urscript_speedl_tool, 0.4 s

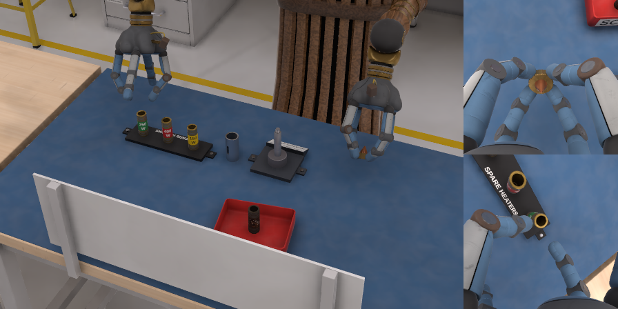R -272 1186 1648, -6 88 -47, -99 0 11, 40, tips 0 -30 179, 146 0 158, 1 30 178, -146 0 158. L 280 1191 1396, -21 77 -60, -84 -46 -29, 27, tips 0 24 178, 24 1 178, -1 -23 177, -23 1 178. Camera 1307, -2 65 76, 100 3 0

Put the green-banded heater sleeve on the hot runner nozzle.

speedl(in_tool([-0.002, -0.004, 0.030, 0.00, 0.00, 0.00]), a=5) # right
rq_move(203) # right
set_thumb([0.000, 0.000, 0.000]) # right
set_index([0.000, 0.000, 0.000]) # right
set_middle([0.000, 0.000, 0.000]) # right
set_ring([0.000, 0.000, 0.000]) # right
speedl(in_tool([0.001, -0.001, -0.001, 0.00, 0.00, 0.00]), a=5) # left
rq_move(239) # left
set_thumb([0.000, 0.000, 0.000]) # left
set_index([0.000, 0.000, 0.000]) # left
set_middle([0.003, 0.000, 0.003]) # left
set_ring([0.002, -0.004, 0.000]) # left
